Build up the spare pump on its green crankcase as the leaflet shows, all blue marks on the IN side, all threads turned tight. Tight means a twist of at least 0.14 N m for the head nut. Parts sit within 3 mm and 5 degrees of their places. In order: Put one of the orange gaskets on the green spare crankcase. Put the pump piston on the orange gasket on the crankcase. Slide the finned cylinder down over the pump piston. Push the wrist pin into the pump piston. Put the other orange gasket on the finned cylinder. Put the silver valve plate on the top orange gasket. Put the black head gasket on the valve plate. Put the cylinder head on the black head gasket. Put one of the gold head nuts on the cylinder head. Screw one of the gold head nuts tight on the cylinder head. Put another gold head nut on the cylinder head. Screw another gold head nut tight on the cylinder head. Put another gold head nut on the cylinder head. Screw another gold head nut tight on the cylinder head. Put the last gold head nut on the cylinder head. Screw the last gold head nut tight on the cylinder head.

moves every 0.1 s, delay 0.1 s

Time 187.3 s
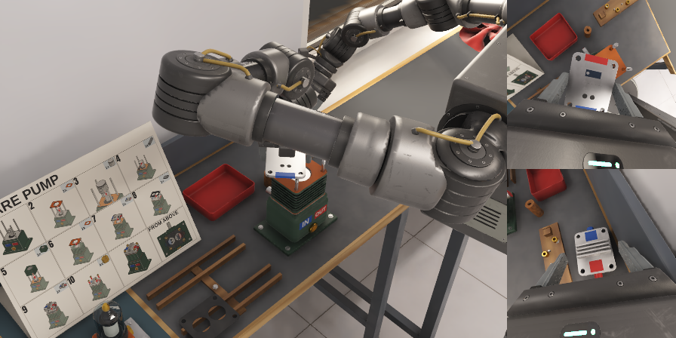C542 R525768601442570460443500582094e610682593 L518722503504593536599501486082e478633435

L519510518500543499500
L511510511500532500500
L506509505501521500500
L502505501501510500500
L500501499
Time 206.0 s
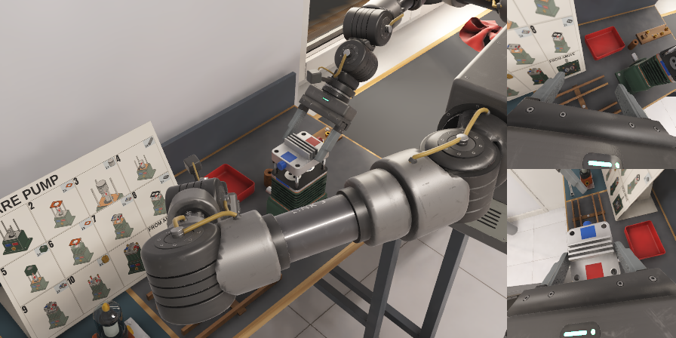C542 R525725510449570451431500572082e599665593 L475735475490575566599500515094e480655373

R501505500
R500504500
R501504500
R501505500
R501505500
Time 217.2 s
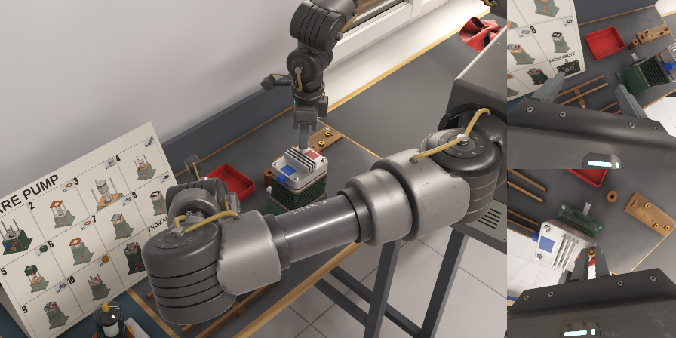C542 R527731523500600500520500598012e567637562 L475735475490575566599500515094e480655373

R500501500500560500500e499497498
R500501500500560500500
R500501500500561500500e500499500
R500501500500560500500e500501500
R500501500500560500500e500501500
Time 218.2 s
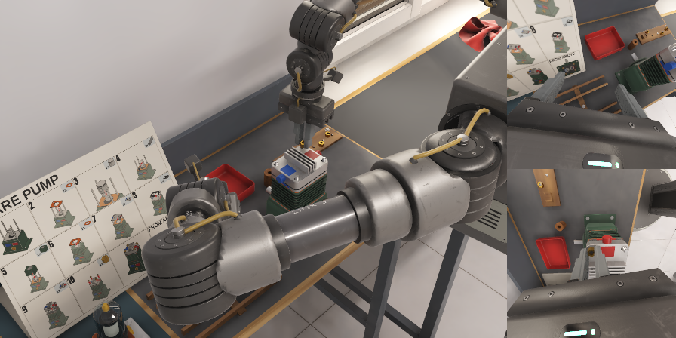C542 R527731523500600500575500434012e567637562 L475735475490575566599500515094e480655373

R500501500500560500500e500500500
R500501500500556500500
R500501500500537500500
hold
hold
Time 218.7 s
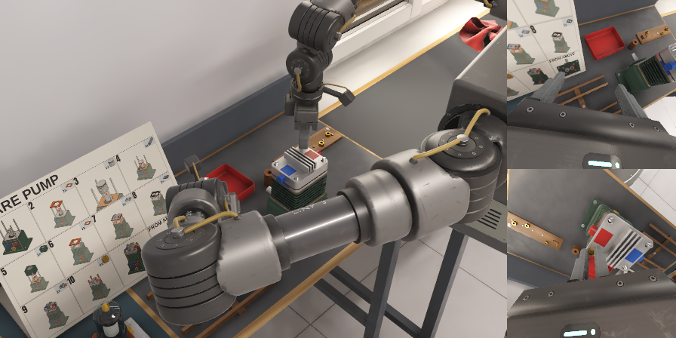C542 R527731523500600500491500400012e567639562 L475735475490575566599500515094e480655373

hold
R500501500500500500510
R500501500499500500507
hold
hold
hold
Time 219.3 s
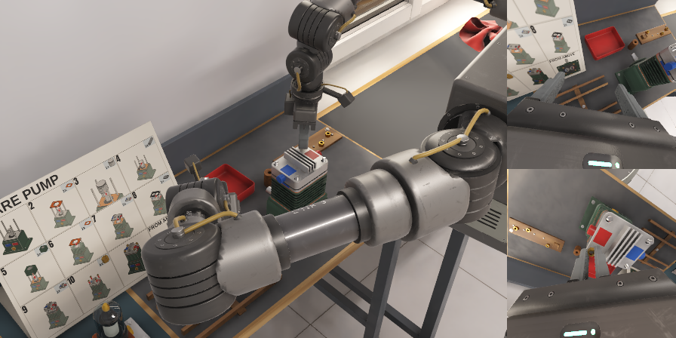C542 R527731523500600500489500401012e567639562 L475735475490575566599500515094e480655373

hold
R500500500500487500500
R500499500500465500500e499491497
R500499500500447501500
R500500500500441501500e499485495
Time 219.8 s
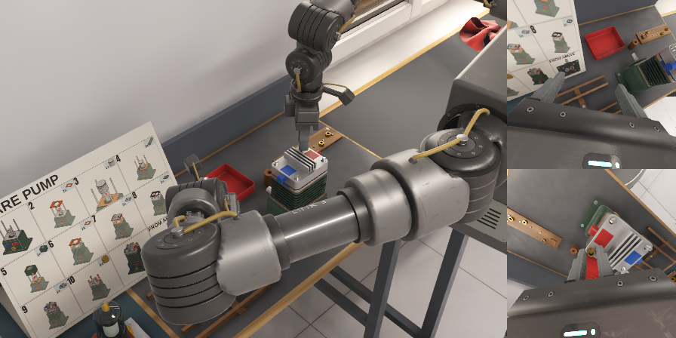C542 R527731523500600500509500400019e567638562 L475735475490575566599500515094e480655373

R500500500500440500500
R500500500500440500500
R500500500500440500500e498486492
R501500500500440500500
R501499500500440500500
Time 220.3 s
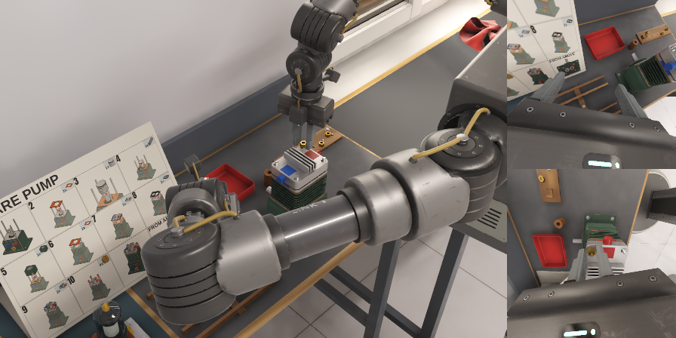C542 R527731523500600500591500458019e566631559 L475735475490575566599500515094e480655373

R500500500500440500500e499484491
R500500500500440500500
R500500500500440500500
R500500500500440500500e500493496
R500500501500441501500
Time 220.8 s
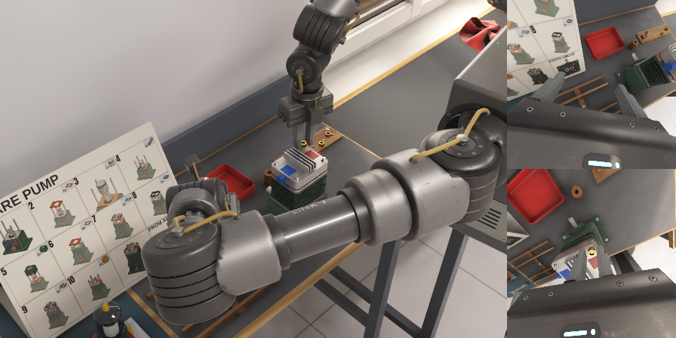C542 R527731522501600500587499549019e565624554 L475735475490575566599500515094e480655373

R501500500500440500500e500499500
R501500500500440500500
R500500500500440500500e501502503
R500500500500440500500
R500500500500440500500e501501502
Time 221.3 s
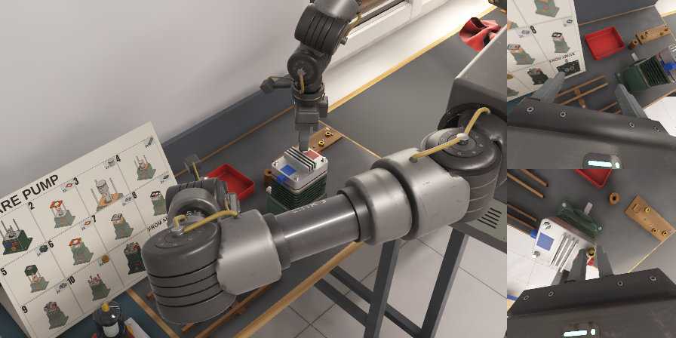C542 R527731523500600500502500600019e565623553 L475735475490575566599500515094e480655373

R500500500500440500500e501500502
R501500500500440500500e501502503
R500500500500440500500e500500500
R500500500500440500500e500500500
R500500500500440500500e500502501
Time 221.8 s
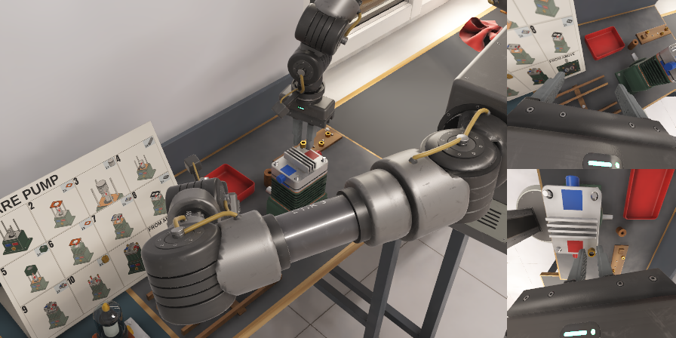C542 R527731523500600500409500543019e565623554 L475735475490575566599500515094e480655373

R501500500500446500500
R501500500500457500500
R500499501500473500500
R500499500500487500500
R500500500
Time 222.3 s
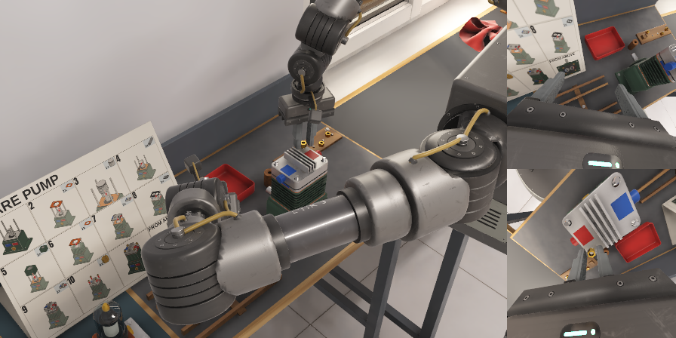C542 R527731523500600500407500463019e565622553 L475735475490575566599500515094e480655373

hold
R500500500500501500490
hold
hold
hold
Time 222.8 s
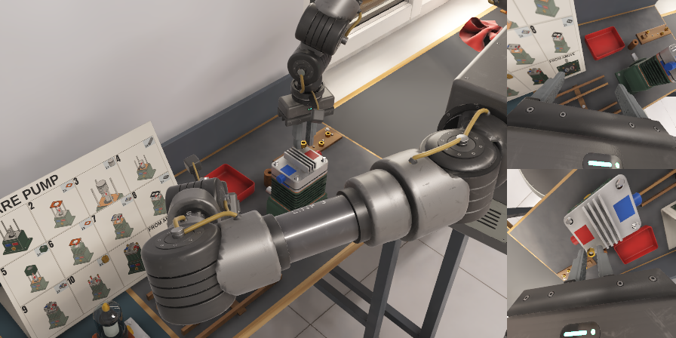C542 R527731523500600500408500460019e565621552 L475735475490575566599500515094e480655373

R500500500
hold
R500500500500512500500
R500500500500533500500
R500500500500550500500
R500500500500557500500
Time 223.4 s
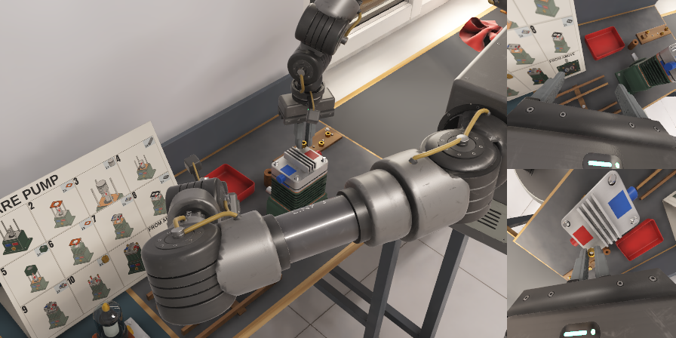C542 R527731523500600500402500478012e565623553 L475735475490575566599500515094e480655373

R500500500500558500500
R500500500500558500500
R500500500500558500500
R500500500500558501500
R500500500500557501500
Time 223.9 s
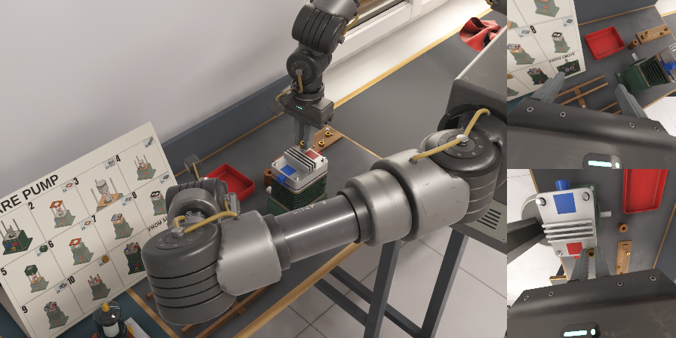C542 R527731523500600500429500571012e566630558 L475735475490575566599500515094e480655373

R500500500500557500500
R500500500500558500500
R500500500500557500500
R500500500500558500500e501504503
R500500500500557501500e500499500
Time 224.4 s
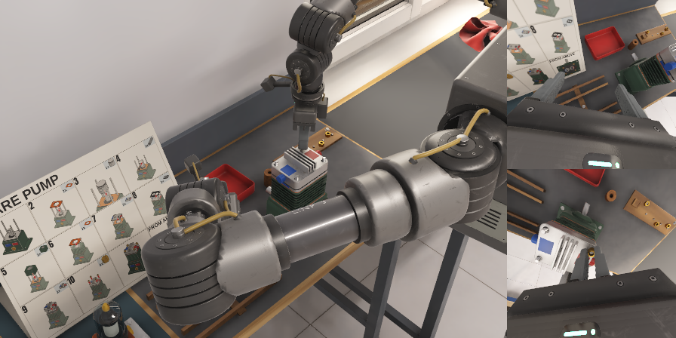C542 R527731523500600500512500599012e567638561 L475735475490575566599500515094e480655373

R500500500500558500500e500498500
R500500500500558500500e500500500
R500500500500557500500e500501500
R500500500500557500500e500497499
R500500500500558500500
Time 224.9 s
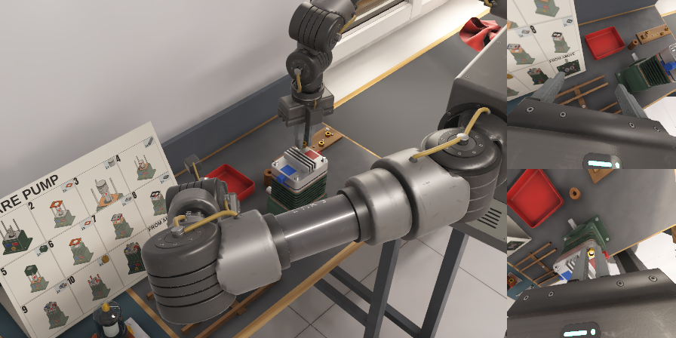C542 R527731523500600500594500534012e567638562 L475735475490575566599500515094e480655373

R500500500500558500500e500500500
R500500500500558500500e500500500
R500500500500557500500e499499498
R500500500500557500500e500500500
R500500500500557500500e500501500
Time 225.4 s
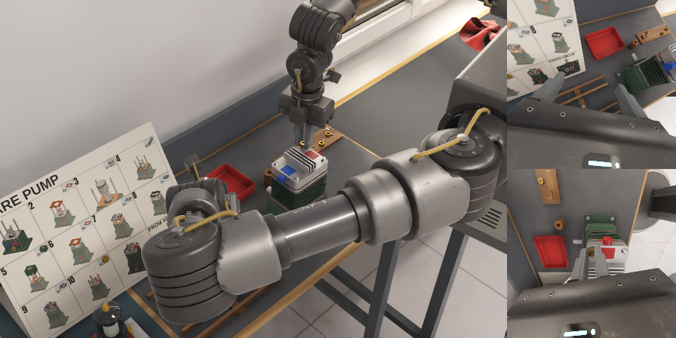C542 R527731523500600500579500438012e567638562 L475735475490575566599500515094e480655373

R500500500500557500500e500500500
R500500500500558500500e500501500
R500500500500546500500
R500500500500524500500
hold
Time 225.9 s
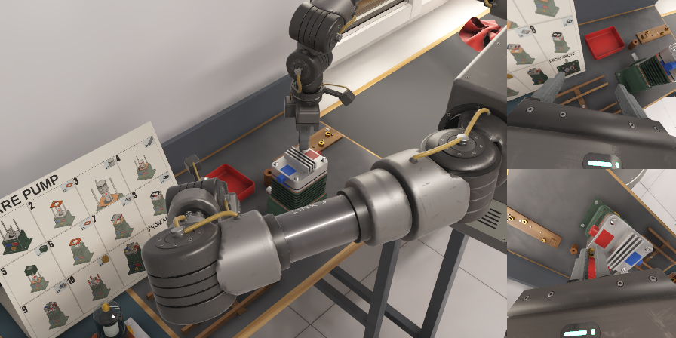C542 R527731523500600500495500400012e567638562 L475735475490575566599500515094e480655373

hold
hold
R500500500500500500510
R500500500500500500507
hold
hold
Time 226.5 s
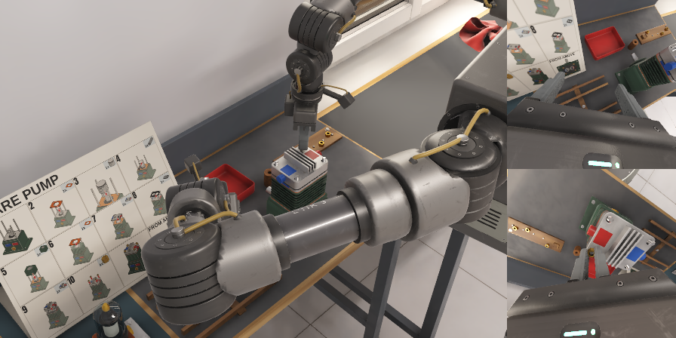C542 R527731523500600500489500401018e567639562 L475735475490575566599500515094e480655373

R500500500500487500500
R500500500500465500500
R500500500500448500500
R501500500500441500500e499485495
R501499499500440500500
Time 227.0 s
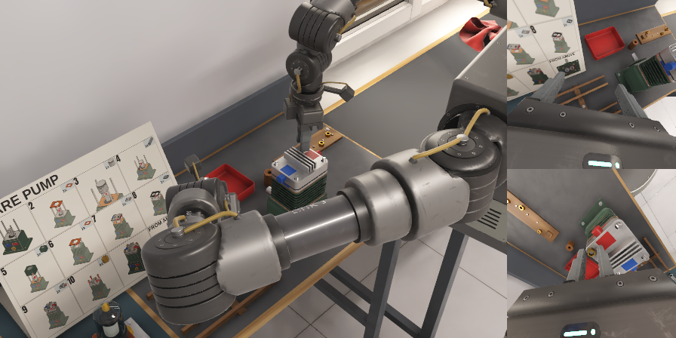C542 R527732523500600500529500404019e567637561 L475735475490575566599500515094e480655373

R501499500500440500500
R500500500500440500500e499487494
R500500501500440500500
R500500500500440500500e498484490
R500500500500440500500
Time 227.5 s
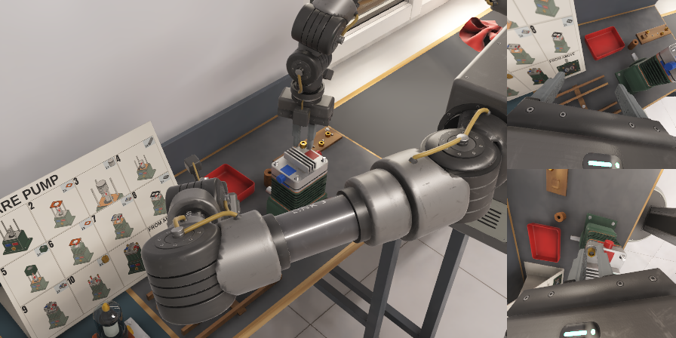C542 R527732523500600500597500477019e566630558 L475735475490575566599500515094e480655373

R500499500500440500500
R500499500500440500500
R500500500500440500500e499494495
R500500500500441500500e500498499
R501500500499441500500e501500502
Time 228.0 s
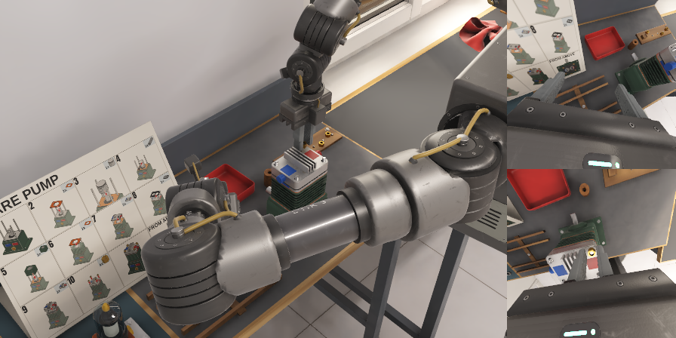C542 R527731523500600501568499573019e565624554 L475735475490575566599500515094e480655373

R500500500499440500500e500500500
R500500500500440500500e500500500
R500500500500440500500
R501500500500440500500e500498499
R500499500500440500500e501502503
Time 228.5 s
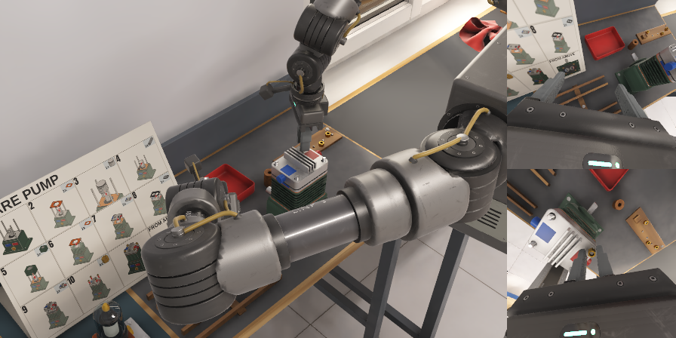C542 R527732522500600500471500596019e565623553 L475735475490575566599500515094e480655373

R500500500500440500500
R500500501500440500500e500500500
R500500500500440500500e500499500
R500500499500440500500e501502503
R501500500500446500500
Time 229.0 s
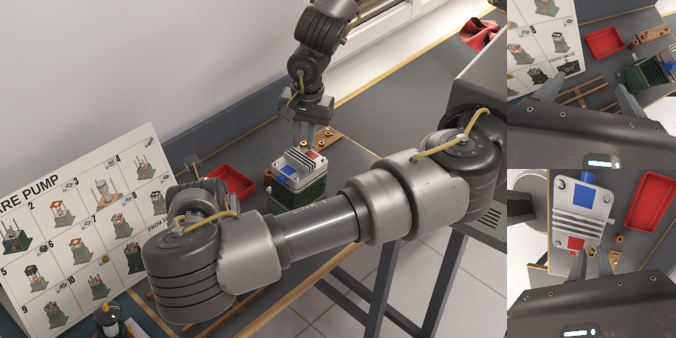C542 R527732523500600500403500523019e565623553 L475735475490575566599500515094e480655373

R501500500500458500500
R500499501500472500500
hold
hold
R500500500500500500500
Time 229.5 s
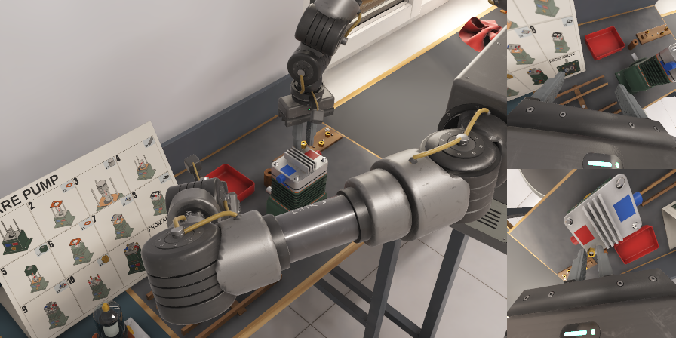C542 R527731523500600500408500460019e565622552 L475735475490575566599500515094e480655373

R500500500500500500490
hold
hold
hold
R500500500500512500500
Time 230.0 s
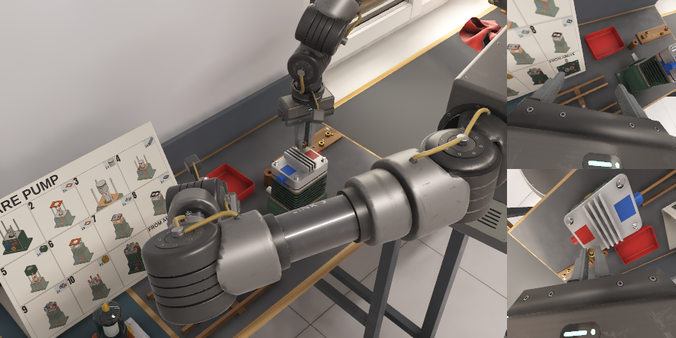C542 R527731523500600500408500460012e565622552 L475735475490575566599500515094e480655373

R500500500500533500500
R500500500500550500500
R500500500500557500500
R500500500500558501500
R500500500500557501500
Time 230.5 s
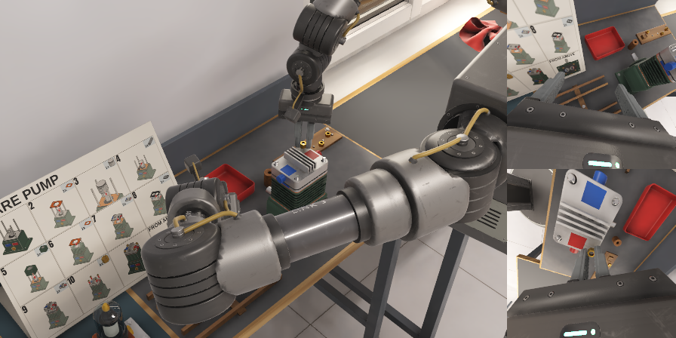C542 R527732523500600500404500528012e566626555 L475735475490575566599500515094e480655373

R500500500500557500500
R500500500500558500500
R500500500500558500500
R500500500500558501500e501511505
R500500500500558501500
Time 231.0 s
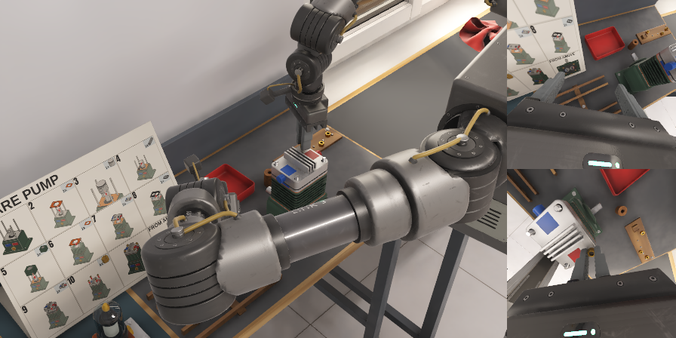C542 R527732523500600500471500596012e566633560 L475735475490575566599500515094e480655373

R500500500500558500500
R500500500500558500500e501510504
R500500500500557500500e500501500
R500500500500557500500
R500500500500558500500e500499500
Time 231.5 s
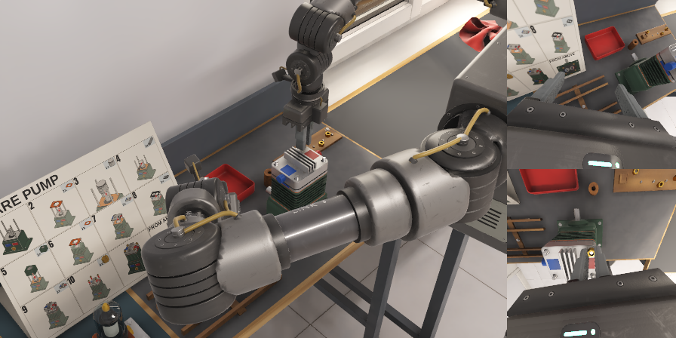C542 R527732523500600500566500576012e567638562 L475735475490575566599500515094e480655373

R500500500500558500500
R500500500500557500500e500498500
R500500500500558500500e500497499
R500500500500558500500e500497499
R500500500500557500500e500500500
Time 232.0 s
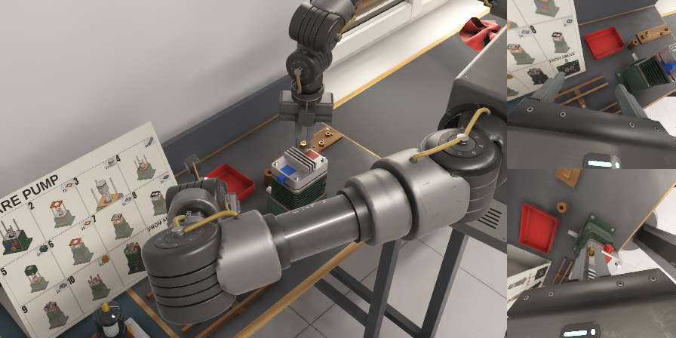C542 R527732523500600500599500484012e567638562 L475735475490575566599500515094e480655373

R500500500500558500500
R500500500500558500500e500500500
R500500500500558500500
R500500500500557500500e500496499
R500500500500558500500e500499500
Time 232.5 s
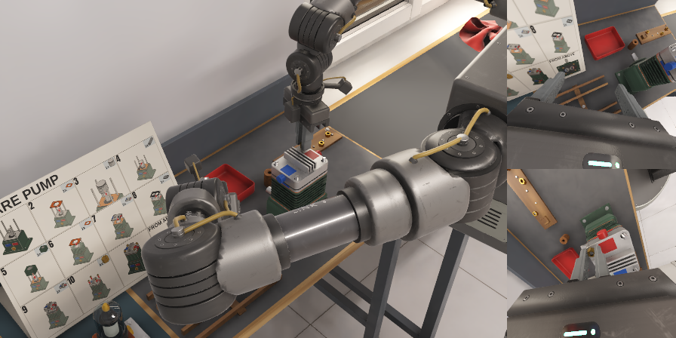C542 R527732523500600500540500408012e567638562 L475735475490575566599500515094e480655373

R500500500500546500500
R500500500500524500500
hold
hold
hold
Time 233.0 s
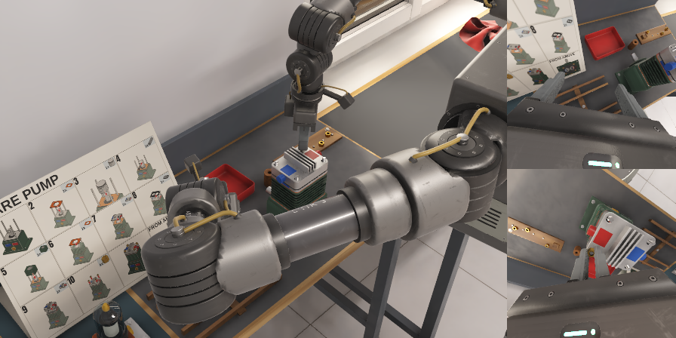C542 R527732523500600500489500401012e567639562 L475735475490575566599500515094e480655373

R500500500500500500510
R500500500500500500507
hold
hold
R501500500500487500500
R501500500500465500500e499490496
